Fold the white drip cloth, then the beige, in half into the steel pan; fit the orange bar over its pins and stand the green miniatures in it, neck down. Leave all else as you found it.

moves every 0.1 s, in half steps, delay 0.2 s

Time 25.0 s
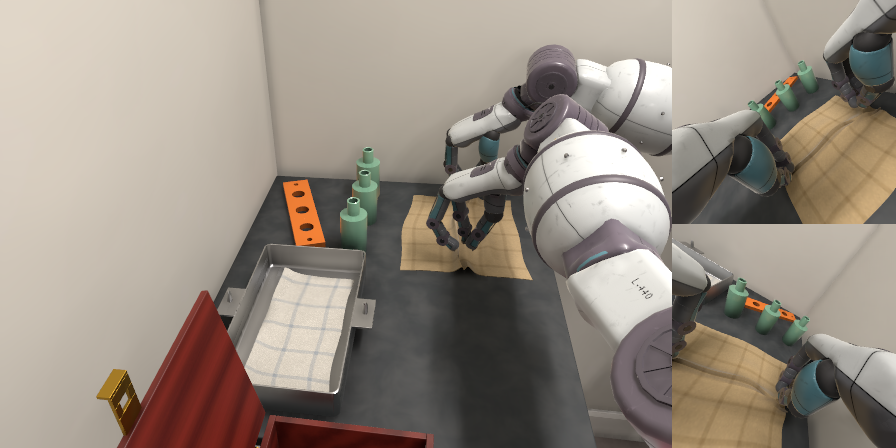C535 R561642492500600501407500537000t522557650i530568654m507560652e692614454 L553642446500600501593501463000t520450652i532440654m506422652e567590319

hold
L500500500i500497500m500505500
Rt501508497i499491497m500499499 Lm500505500
Rt500500499i499496499m499502501 Lm500505500
Rt499493502i500501501m499504502 Lm500505500
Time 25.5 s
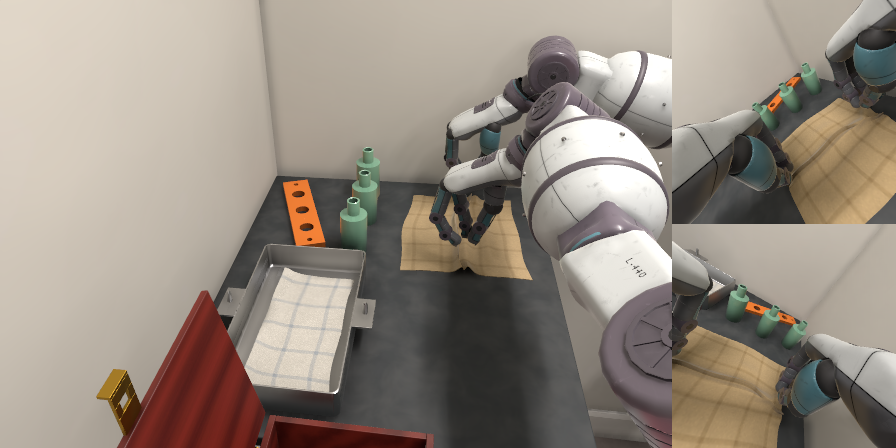C535 R560640492500600500406500535000t522557650i530568654m506560652e692612456 L553639446500600500594500465000t519451654i530438655m506425654e564586320

R500500500t499493501 L500500500t502498499i500497500m500505500
Lm500505500
R499500498t500499500i500499499 L500502500m500505500
R499502498t501510497i499493497m500497498 Lt502495498i500499499m500500499
Rt502518494i499488495m500494497
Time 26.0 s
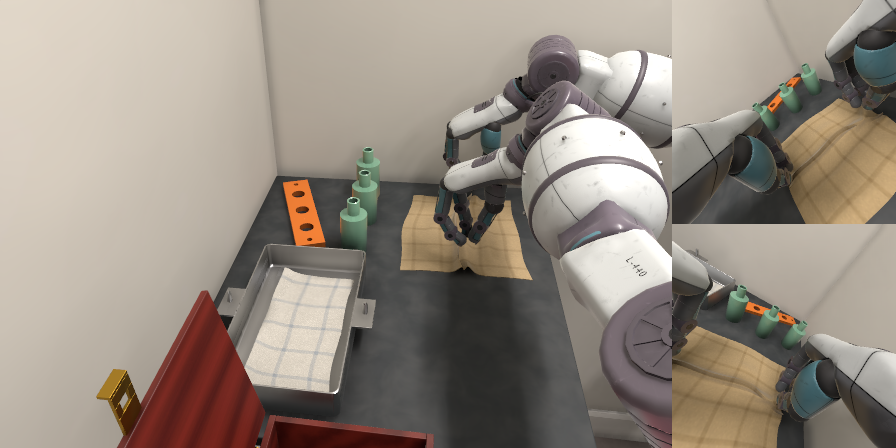C535 R560640492500600500406500535000t521550651i530569655m505564654e692612456 L553639446500600500594500465000t519452653i530438654m506433655e564585320

Rt502516494
Rt501507497i500494498m501498499 Li501498500
R500502500t501501499i500498499m501500500 Li501495501
R496508501500504500500t500495500i500503500m500505501 L498508501500504500500t501501500i501495501m500496501
R491516504500510500500t499483502i500514502m499518503 L497516503500508500500t501513501i501481502m500487501
R488520503500512500500t499473503i501522502m499523503 L497520503500510500500t501522501i502474502m500482501
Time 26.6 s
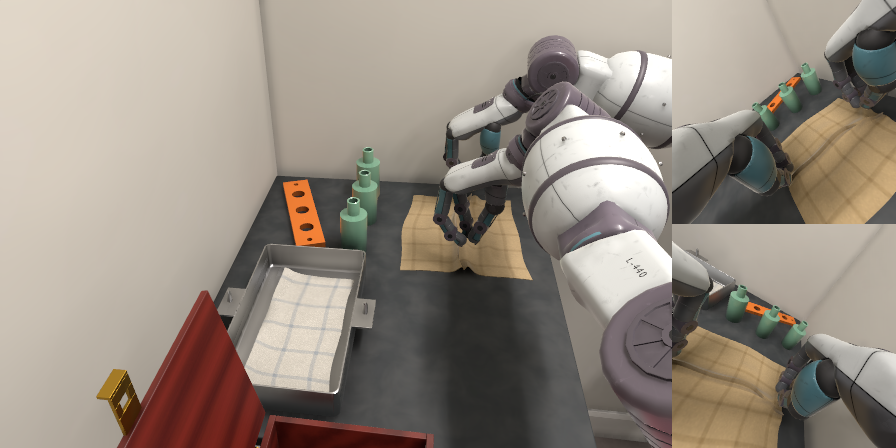C535 R560640492500600500406500535000t521553650i530568654m506562653e691613455 L553640446500600500593500464000t520451653i530438655m506432654e564586320

R490518503501510502500t500476502i500519501m500522500 L497516503501510502500t501521500i500476499m500485500
R495512503501506502500 L496510501i499484499m500490500
Rt500495500m501506499 Li499494499
R500510500t500499500 L500512500t500501500
R501524498 L500524500
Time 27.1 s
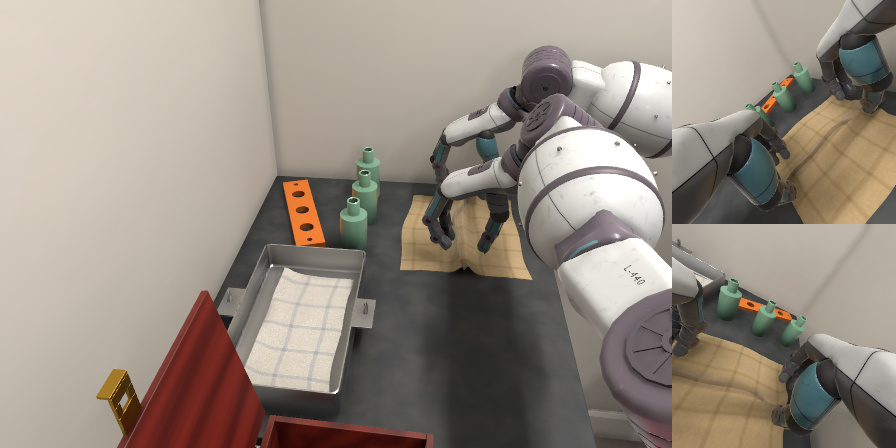C535 R558644493499600500410499543044t521525653i530591655m505589655e689615453 L552643447499600500591501458044t521475653i531409655m506411655e564586319

R501534498 L500534500t501499500i499501499
R500532500t501501500i500499499 L500532500
R500528500 L502530499e504506499
R500526500 L502526499
R500516500 L500514500
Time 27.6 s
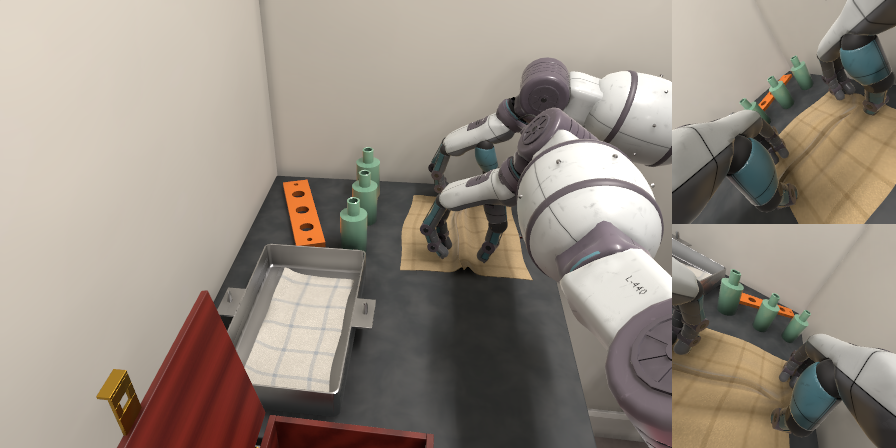C535 R558650493499600500410499543045t521525653i530591655m506590655e690616451 L552649447499600500591501458045t521475653i530410654m506410655e566589319

L500506500
hold
hold
Rt500502500i500499500m500498500 Lt500497500i500502500m500503500
Rt500504500i500497500m500495500 Lt500495500i500504500m500505500
hold
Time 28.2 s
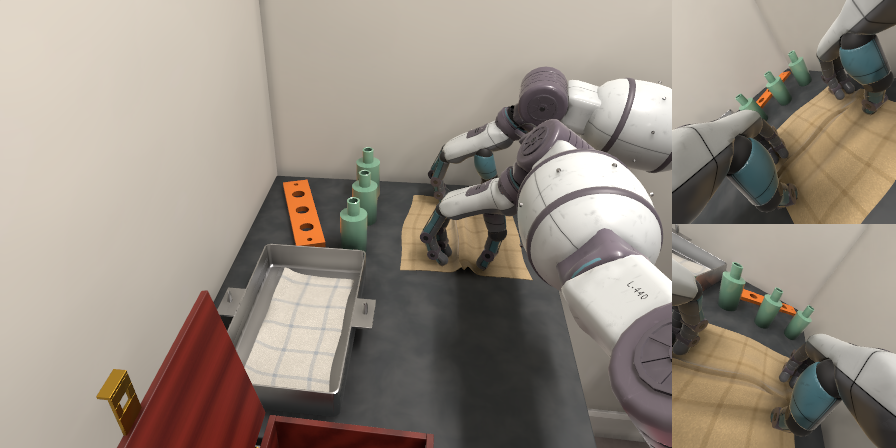C535 R558653493499600500410499543044t521526653i530590654m506590654e690617450 L552652447499600500591501458044t521475653i530410654m506410655e567589319

Rt500504500i500496500m500495500 Lt500496500i500504500m500501500
Rt500504500m500501500 Lt500496500i500504500
Ri500497500m500501500 Lt500496500i500504500
Rt500504500i500497500 Lt500496500i500504501
Rt500504500i500497500 Lt500495500i500504501
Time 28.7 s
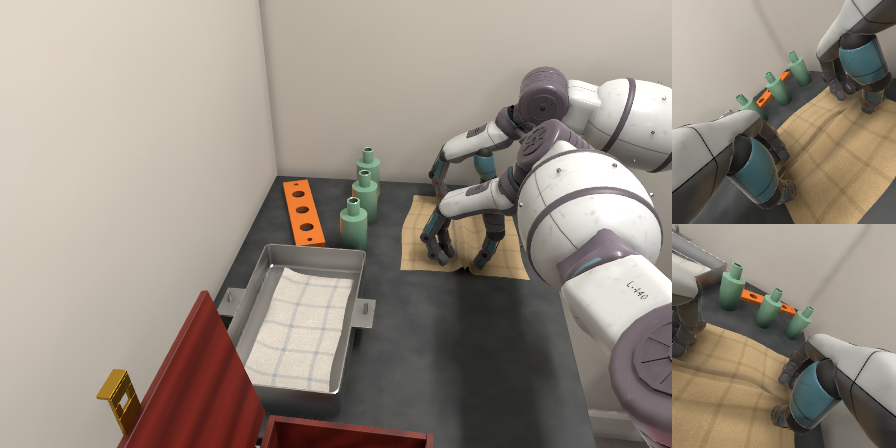C535 R558653493499600500410499543037t522529653i530585654m506589654e690617450 L552652447499600500591501458035t522469653i530417654m506410655e567589319

Rt500505500i500497500 Lt500495500i500505500
Ri500497501 Lt500494500i500507500
Rt500506500i500497501 Lt500494500i500507500
Rt500507500i500495500 Lt500494500i500507500
Ri500493500 Lt500493499i500508499
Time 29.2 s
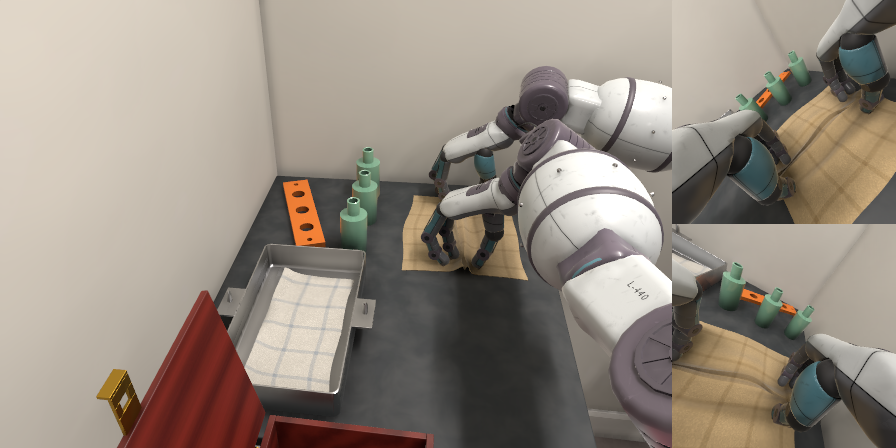C535 R558652493499600500410499543034t522531654i530581655m506589655e690617450 L552652447499600500591501458028t521465654i530424655m506411655e567589319

Rt500508499i500493500 Lt500491499i500508499
Rt500509499i500494500 Li500507499
Rt500509499i500493500 Lt500493500i500506500
Rt500508499i500493499 Lt500493499i500507499
Rt500506499i500492499 Lt500491499
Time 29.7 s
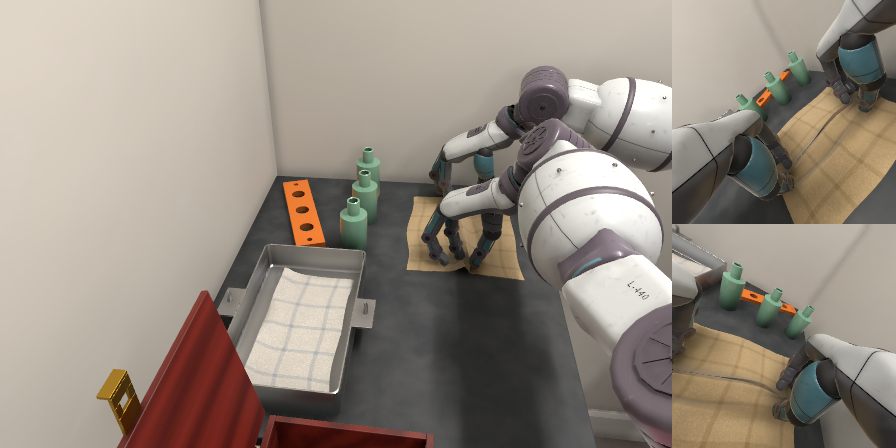C535 R558652493499600500410499543024t521537654i530572655m506589655e690617450 L552652447499600500591501458017t521460654i530433655m506412655e567589319

Rt500505500i500496499 Lt501492497i500505498m500502499
Rt500504500 Lt502481494i499513495m500506498
Rt500504500 Lt503471489i499520492m500510497
Rt500505500 Lt504468487i499523490m500509498
Lt505468487
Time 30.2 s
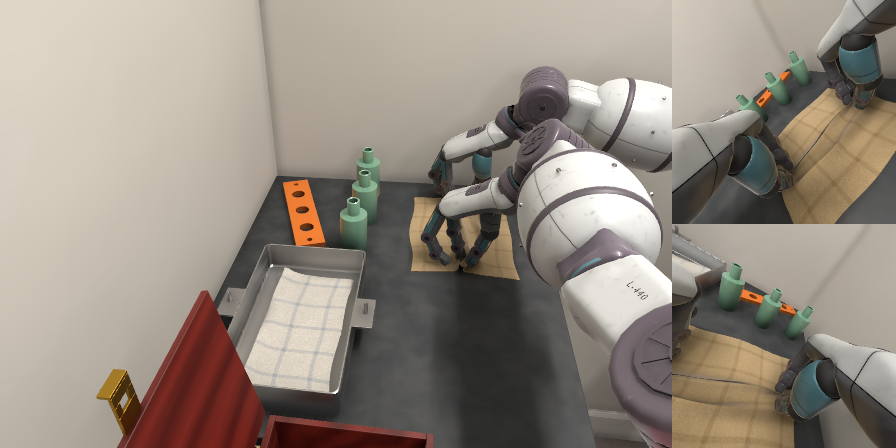C535 R558652493499600500410499543012t521545653i530567655m506589655e690617450 L552652447499600501591501458008t520456654i528437655m506418653e566589319

Lt507466486i502523490m500503499
Rt501510496i499492497m500496499
Rt502521492i499485494m500492498 Lm500502500
Rt504531487i499478491m500489497 Li499522490
Rt504530487 Lt505465486
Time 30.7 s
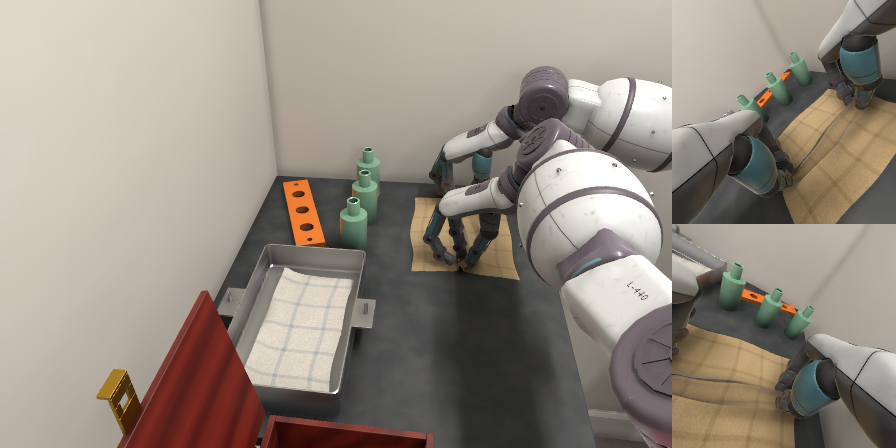C535 R558653493499600500410499543007t521548653i530566655m506585654e690617450 L552652447499600501591501458005t520456654i530438655m506424651e566589319

Ri500478491 Lm500502499
Rt507531487i504477491m500498500
Ri499477490
hold
Ri499476490m500498499
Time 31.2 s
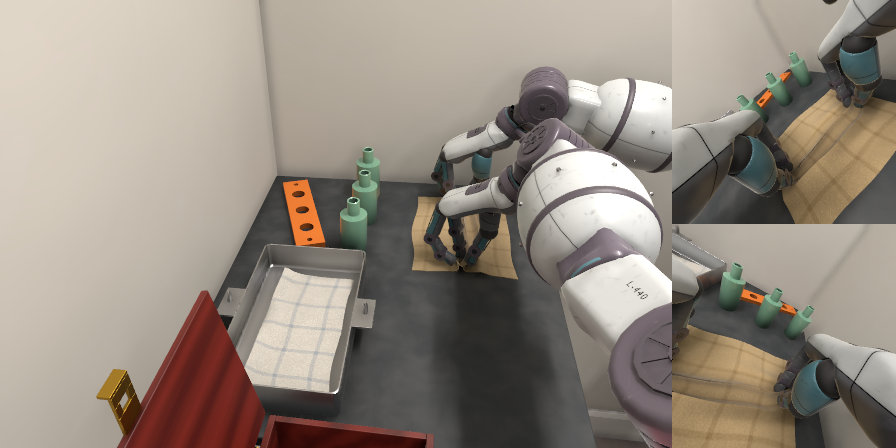C535 R558652493499600500410499543000t517552652i529566655m506577652e690617450 L552652447499600501591501458003t520455654i529437655m506425651e566589319

hold
hold
hold
R501486504499496498500t508526489 L502490499499498498500i499522490
R501468504499494498500t507524490i496479491 L502470501499494498500t504468488i499521491m500500501
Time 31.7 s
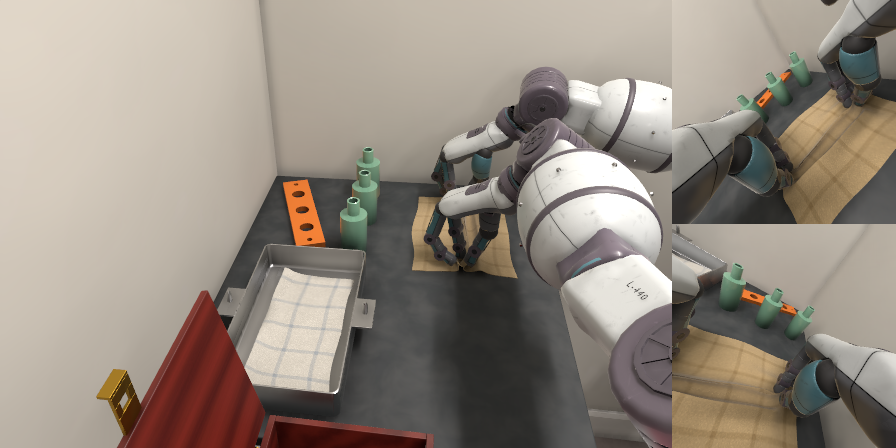C535 R558653493499600500410499543000t517554652i532565656m506577652e690617450 L552652447499600501591501458003t520455654i529437655m506425651e566589319

R499448502500492500500t507523491 L501452502498492499500t504470488i499521491e482466511
R500446500500490500500t507522491i496480491m500499500 L500446500498492499500t504471489i498520492e471448514
R500456500499492498500 L499456498498492501500e478458510
R501474502t507521492i495481492 L502476499t507483494i498513494e491482506
R498488501t508519492i494484493 L501490502499498498500t507486494i497510495
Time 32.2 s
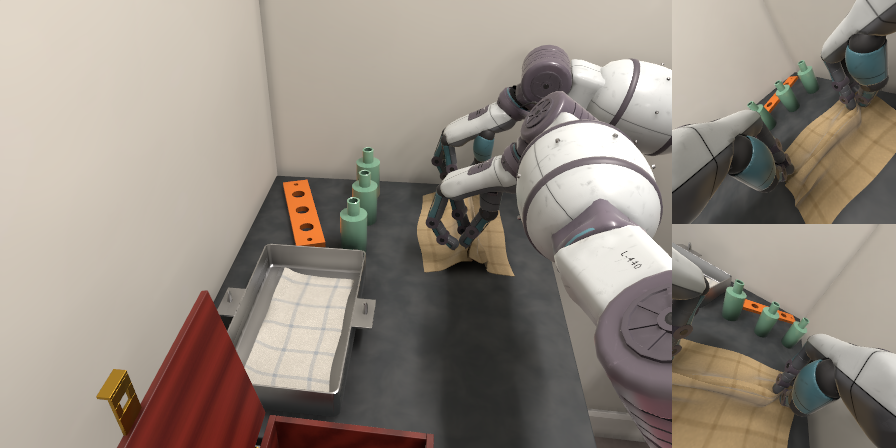C535 R558642493500600500407500536000t516556651i534562655m506578652e690613455 L552641447499600500593501464000t516441649i532445652m506425652e562582321

R500496500498498501500t508517493i493487494 Li496508496
L500500500t507487495i496503498
R500502500500500500500i498484493 Lt507487495i497503497
R500502500t513515495 Li499505496
Lt507490496i499504497m500499500
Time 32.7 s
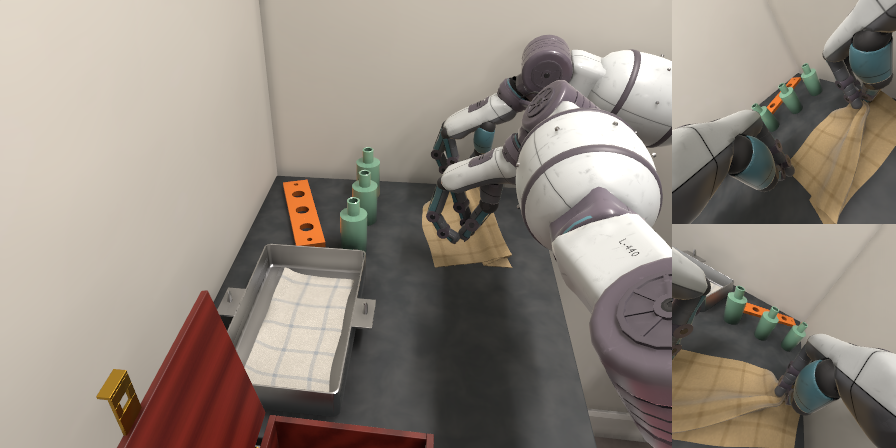C535 R558640493500600500406500535000t508560648i527562654m505581653e689612456 L552639447500600500594500465000t515440649i530446652m506425652e562581321

Lt506498499i500499499m500498500
Lt505506502i501494502m500496501
L500502500t504509503i501493503m500496501
R502502499 Lt504509503i502493503m500497501
L500502500t503510504i502491504m500501501
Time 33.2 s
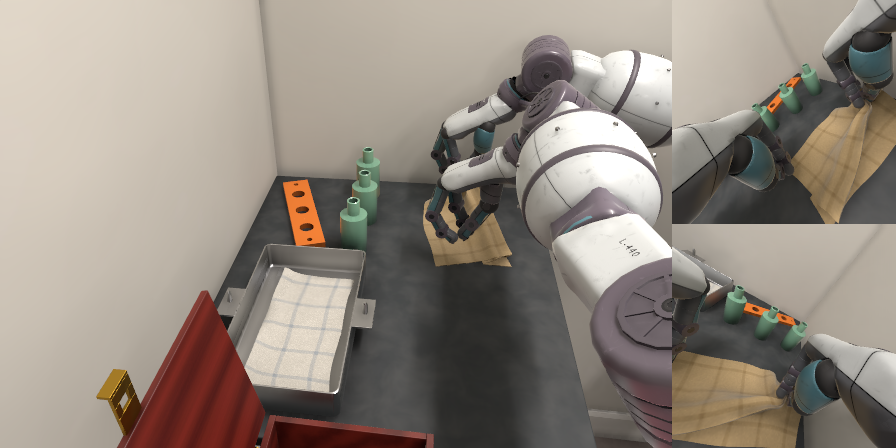C535 R558640493500600500407500536000t507559649i526560654m505581653e689612456 L552639447500600500594500465000t515439648i531444651m506421653e562581321

R500502500 Lm500503501
Lm500504501
Lm500505500
L497510505t501501500m500505500
L493524514500502500500t502500500i499500500m500505500
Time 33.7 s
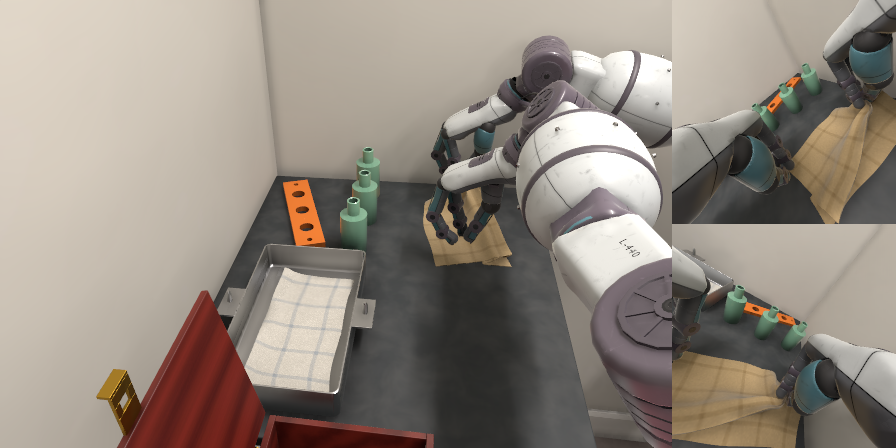C535 R558640493500600500407500536000t507559649i526560654m505581653e690612456 L552640447500600500594500465000t518449652i533435655m506423655e562581321

L492536523501504502500m500505500
L490540525m500505500
L491538521501502502500m500505500
L496532516t501503501m500505500e510504514
L498520507t502499499i499504498m500501499
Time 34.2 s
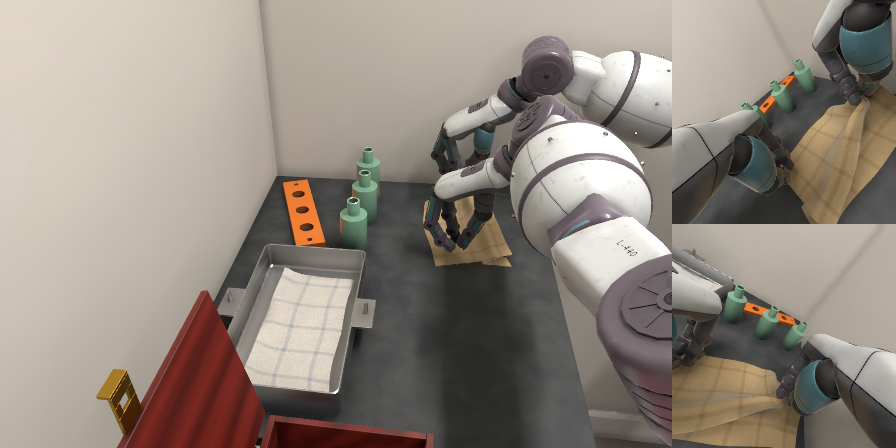C535 R558640493500600500407500536000t507559649i526560654m505581653e689612456 L550647452500600500593500463000t519449652i532435656m506431655e565583325

Lt502489496i499509496m500503498
Lt503480493i498514494m501505497
L500500500t502485495i499510496m501503498
L500502500t502495498i499505498m500499500
L501508504t501502500i499501500m500498501
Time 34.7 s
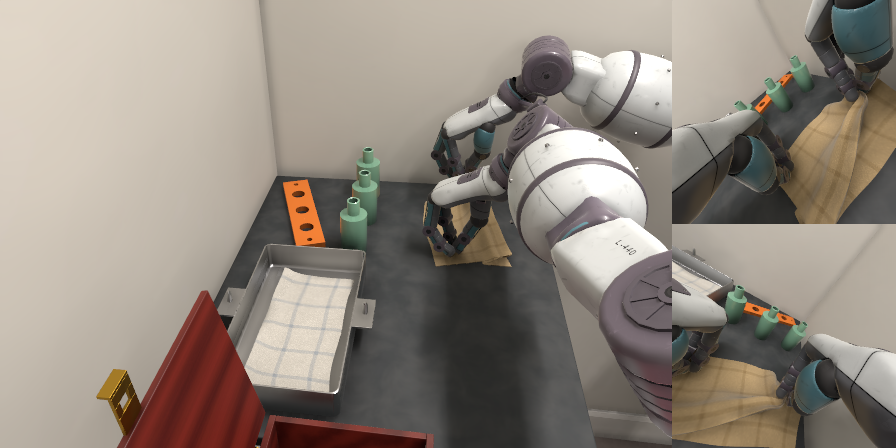C535 R558640493500600500407500536000t507559649i526560654m505581653e689612456 L550650453499600500593501463000t519446651i531437654m506435653e566583327

L502516506i499501500
L503514505
L501508502500502500500
L490506503499506498500t502492498i500508498m500502499
L481504505499508498500t503483494i499514495m500505498
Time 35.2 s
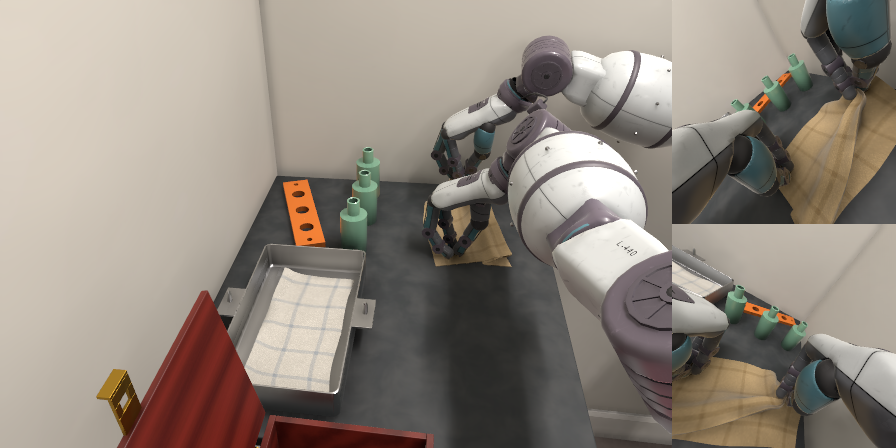C535 R558640493500600500407500536000t507559649i526560654m505581653e689612456 L550652454499600500593501463000t519450652i531437655m506433654e567584328

L473504509500510500500t504479492i498515494m500506497
L472502512502512499500
L472502510502512499500t506480493
L472502510500510500500i497512494
L472500512501510502500e493484504
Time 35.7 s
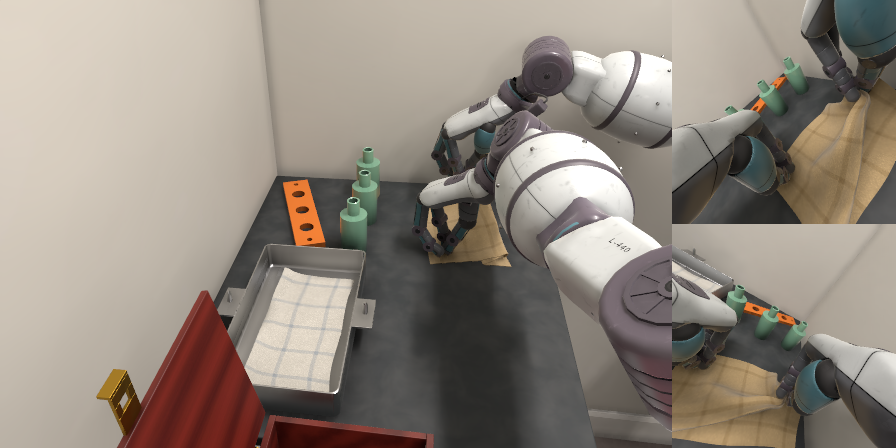C535 R558640493500600500407500536000t507559649i526560654m505581653e690612456 L545653456500600500589500455000t518448651i532442654m506436653e566583328

L473502513502512501500t505480492i497513494
L474502513502512499500
L476500512500510500500
L477500514500510500500
L479500514502510499500i495511495
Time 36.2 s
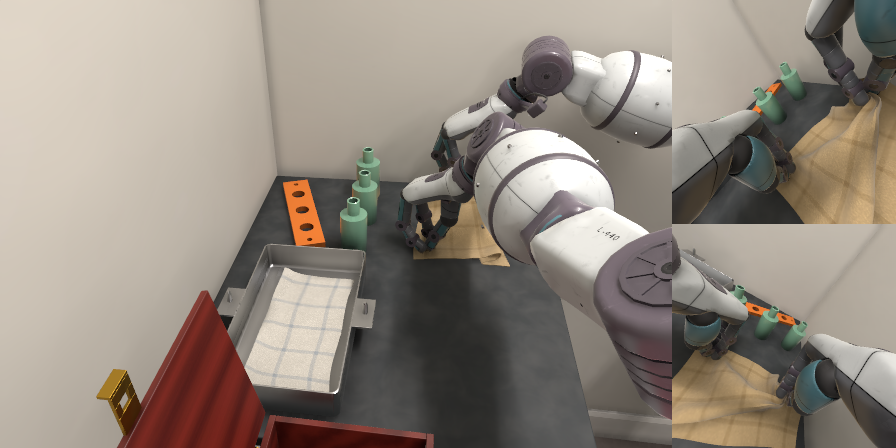C535 R558640493500600500407500536000t507559649i526560654m505581653e690612456 L538653460500600500584500445000t518445651i534443653m506435653e565579330

L487500507
L495498503501502502500
L500482500i499514494
L504462499500500500500
L515452486500496500500e478484481
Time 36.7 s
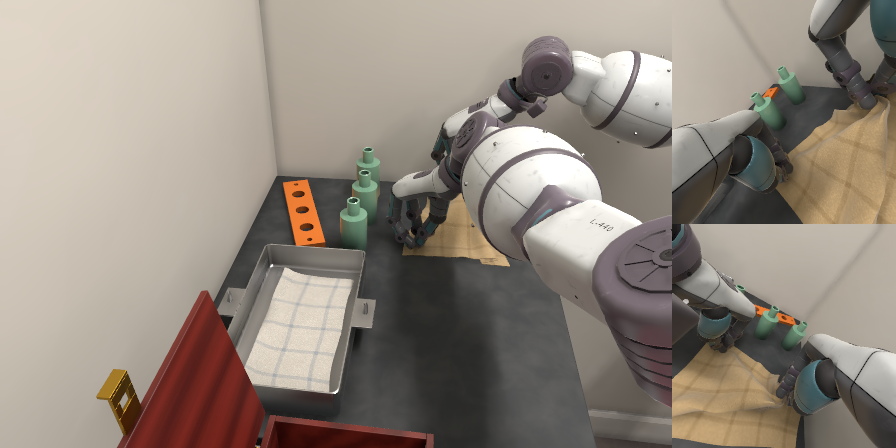C535 R558640493500600500407500536000t507559649i526560654m505581653e690612456 L535652462499600500581501441000t516445651i528440654m506434653e565578331

L528456472500494500500e477488469
L538460463500492500500i502514494e480496464
L540460463499490498500t508487496i503506497m500504499e483498467
L535470468498492499500t506495499i502501499m500501500
L523480477498494499500t504503501i500496501m500499501
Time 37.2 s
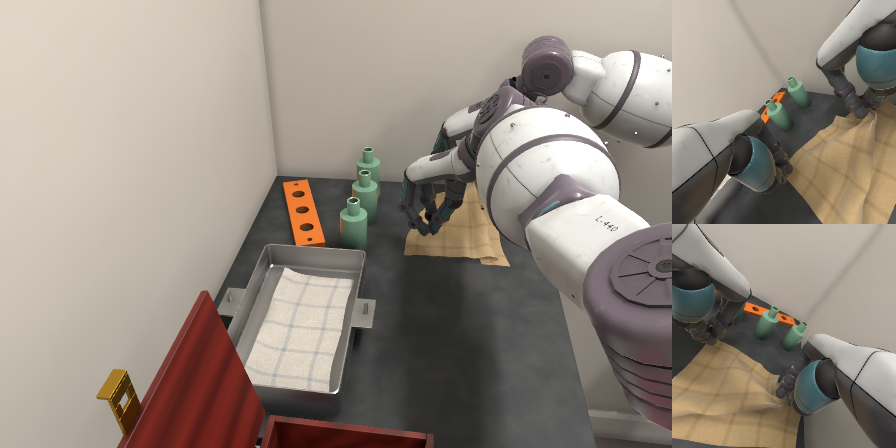C535 R558640493500600500407500536000t507559649i526560654m505581653e690612456 L541641456499600501584502445000t516445651i530442653m506434653e560576325

L512490491t503504501i500497501m500499501
L503498497m500499500
Lt503503500i501498500
hold
L502500499
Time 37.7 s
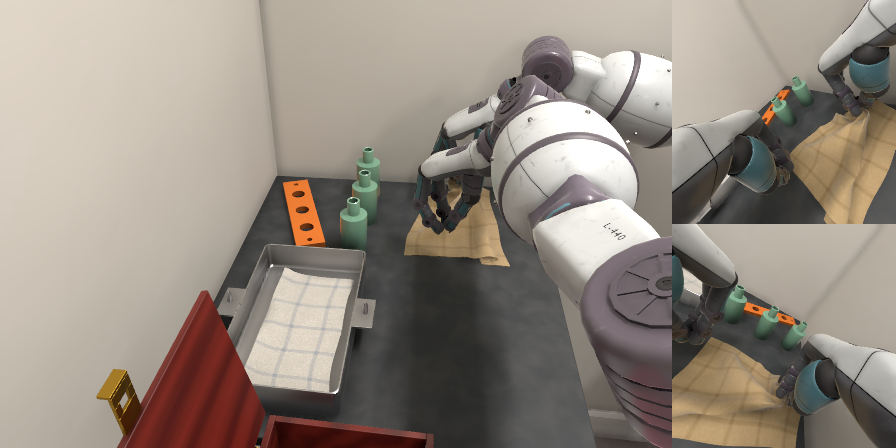C535 R558640493500600500407500536000t507559649i526560654m505581653e690612456 L545637452499600500586501448000t518448651i531437654m505432654e558576321

Lm500501500
L506502500501498502500t501502501i500498501m500499501
L518506504503498505500t501512502i501489502m500489501
R500500500 L527510507504498509500t501525502i500476502m500482501
L531510508504496509500t501527501i500475501m500478500
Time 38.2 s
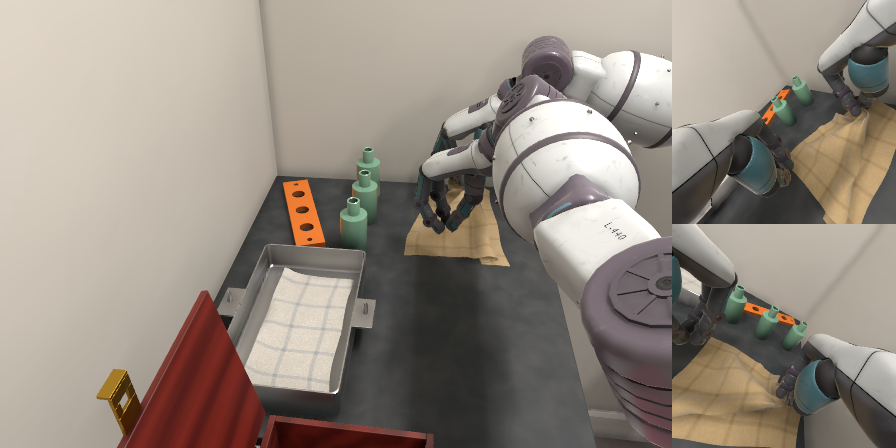C535 R558640493500600500407500536000t507559649i526560654m505581653e689612456 L546637452498600501586503449001t519453652i532433655m505429655e559577321

L531508508504496509500t501518500i498482499
L531510508504496509500i498491498m501491499
L531512506505496511500e511510510
L531510506505496511500t501500500
L529508507505496511500
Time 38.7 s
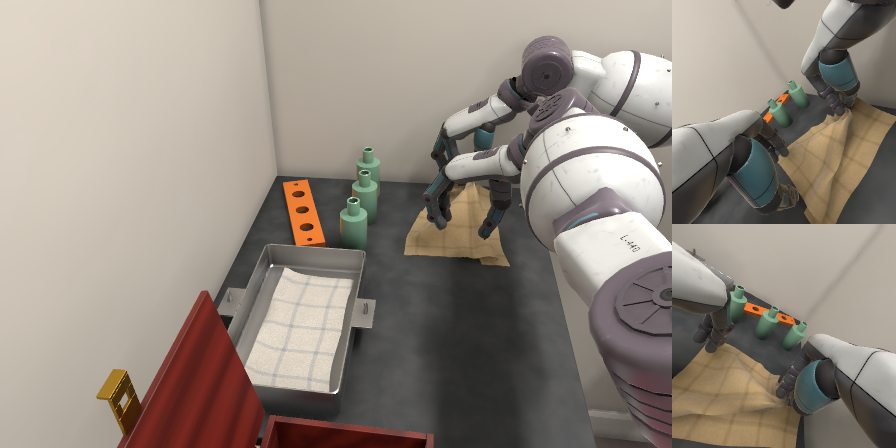C535 R558640493500600500407500536000t507559649i526560654m505581653e689612456 L554640454489599506587512452052t521479653i530406655m506406654e562581323

L531510506504496509500
L529512507504496509500
L527514509504496507500e523524510
L519516509504498507500e527530509
L508516508e524530506
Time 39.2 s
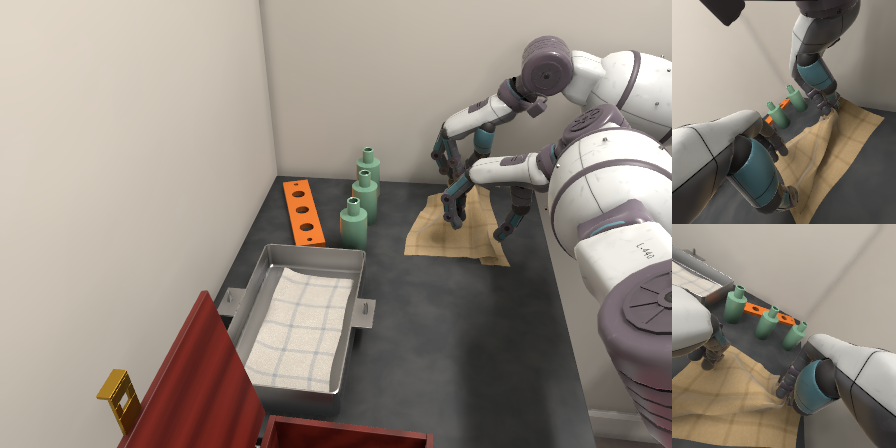C535 R558640493500600500407500536000t507559649i526560654m505581653e689612456 L561642456481598510587522456052t521478653i530406655m506406654e566585326

L502516506501498502500e519522503
L500516506
L500516506
L499520504
L499520502
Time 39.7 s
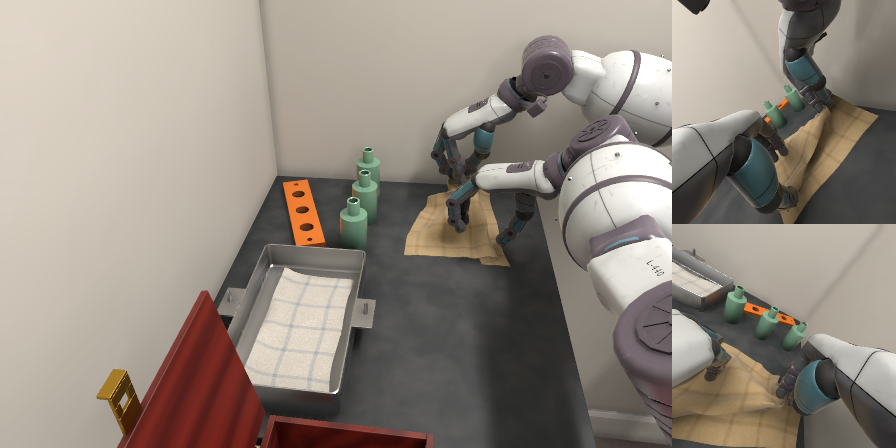C535 R558640493500600500407500536000t507559649i526560654m505581653e689612456 L562646458479597511587524458052t521478653i530406655m506406654e571590327

L500522500
L500520500
L500512500
L504508499
L513508501
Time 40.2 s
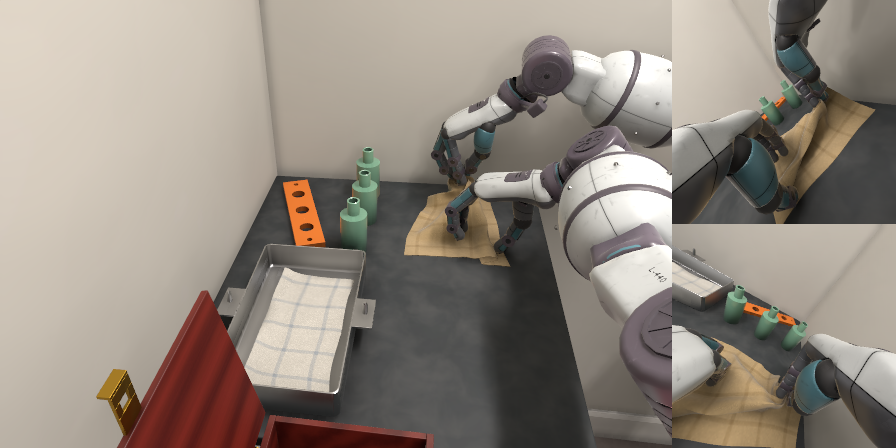C535 R558640493500600500407500536000t507559649i526560654m505581653e689612456 L562650458479597511587524458052t521478653i530406655m506406654e573591327

L521508503
L528506505501498502500t502505501
L530506504t503508501e510504514
L530506504500498500500t503509502
L530506504500498500500t504511502
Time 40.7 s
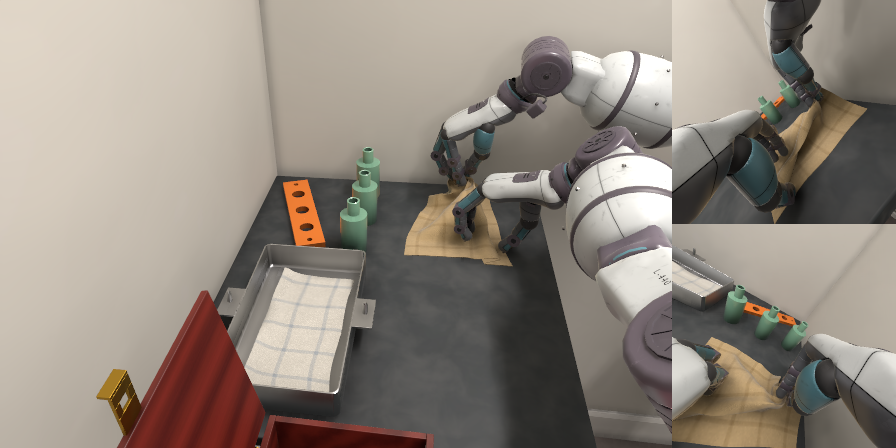C535 R558640493500600500407500536000t507559649i526560654m505581653e689612456 L566650459479597511588524458046t519472652i530406655m506406654e574593328

L530506504500498500500t504512502
L530506504500498500500t504513502
L528506503t504514501
L522508505500498500500t504515501
L513508503t504515501
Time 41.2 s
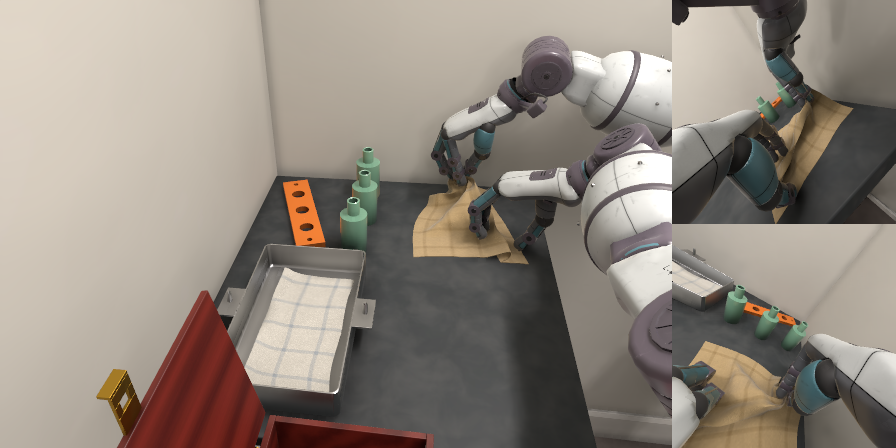C535 R558640493500600500407500536000t507559649i526560654m505581653e689612456 L574650459479597510588524460048t521474653i530406655m506406654e577594331

L506500498t504515501
L500486494t504516501
L490472484498500499500e480486489
L477464475497500495500t499504500e469480477
L463466470496502491500t497487499i499505500m500502500e463478470
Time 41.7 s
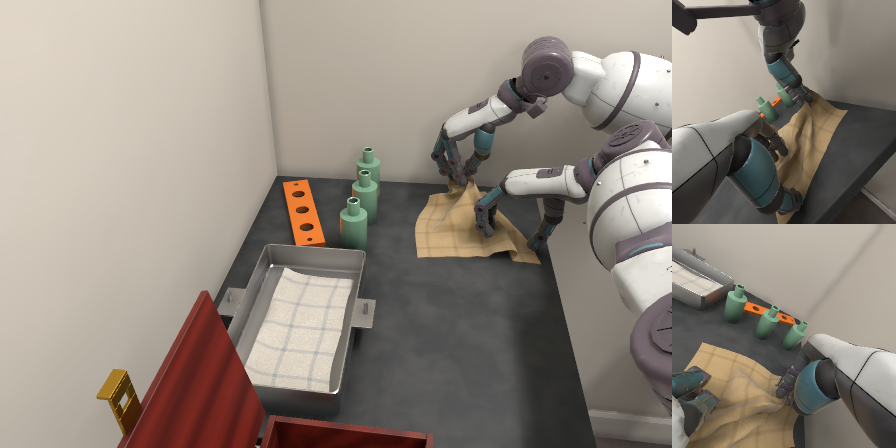C535 R558640493500600500407500536000t507559649i526560654m505581653e690612456 L574647458479597509589523460063t525489654i530406655m506406654e576594330

L450476476492506484500t497499499i499500500m499500500e455466471
L440480485491510480500t498499499i500499500m500499500e455458477
L441486495490512478500t499499500m500499500e464462483
L451494496491510482500t499494500
L469494500494508487500t500494500
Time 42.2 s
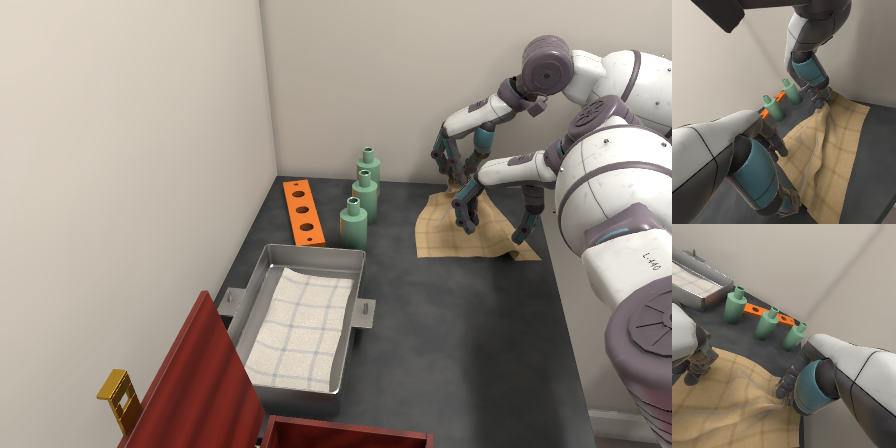C535 R558640493500600500407500536000t507559649i526560654m505581653e689612456 L562642453493600503588507453058t522485653i530406655m506406654e566585324

L484496500t500492499i500505499m500503499
Lt500499500i499500500m500500501
Lt500500501i500499500m500499500
Lt500501500
hold
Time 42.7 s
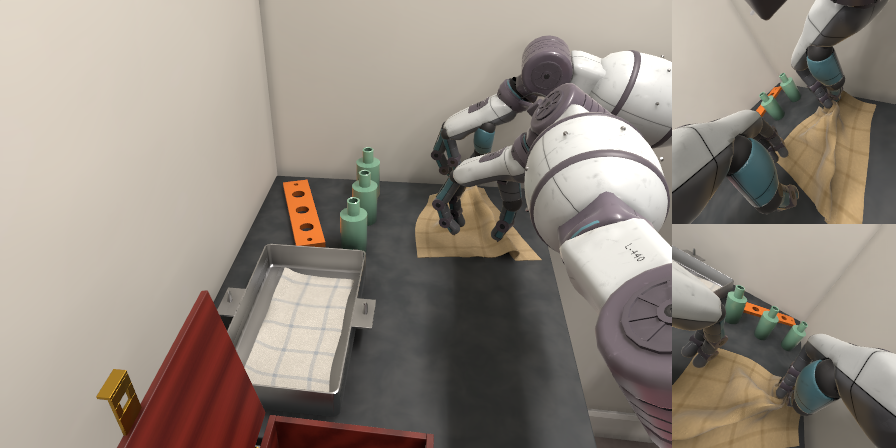C535 R558640493500600500407500536000t507559649i526560654m505581653e689612456 L558641453499600500587501450052t521478653i530407654m506406654e564583323

L505506503499498498500t500501500i500499500m500499500
L513518511499490498500
L522528519500486500500i500499500
L525534522500484500500
L517534516500488500500
L508532508e514508515
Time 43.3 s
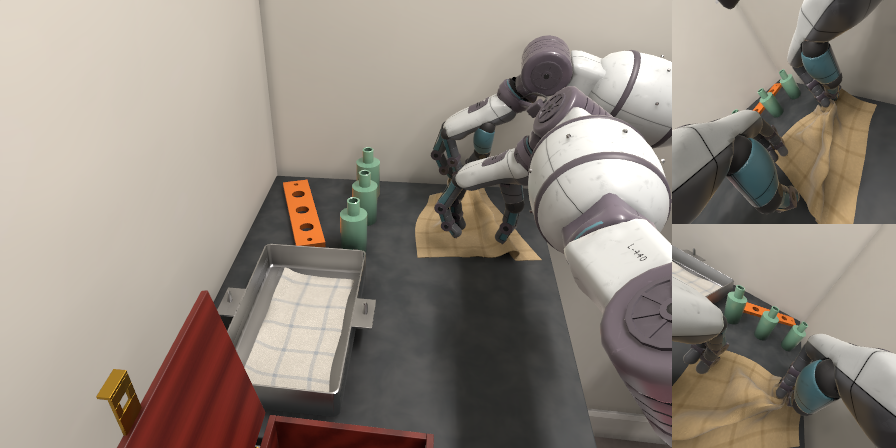C535 R558640493500600500407500536000t507559649i526560654m505581653e689612456 L560644455500600500589500455054t521479653i530406654m506405654e567586326

L502530501501498502500
L500526500
L502520499
L500510500
hold
